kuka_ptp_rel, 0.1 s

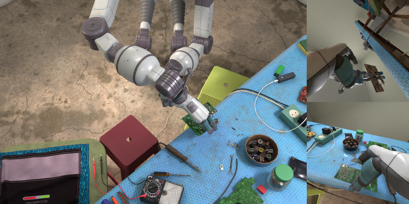R joints 127 11 -79 65 93 -57 17, 921 206 88, -25 28 -93, 77 64 -1, 99, tips 22 -1 155, 29 123 155, 6 113 155. L joints 48 5 -23 116 -65 -25 -42, 815 111 56, 71 57 42, -62 78 0, 12, tips 24 -35 133, 26 -81 135, 8 -54 93. Torso joints 168. Camera 1746 44 1397, -56 -3 -83, -6 100 0

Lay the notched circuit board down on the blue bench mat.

R: PTP_REL {A1 0.29, A2 0.25, A3 -1.00, A4 1.21, A5 -1.78, A6 0.53, A7 -0.72}
R: GRIP(83.8)
L: PTP_REL {A1 0.67, A2 -0.18, A3 -0.71, A4 -2.85, A5 -10.08, A6 -1.04, A7 8.30}
L: GRIP(12.4)
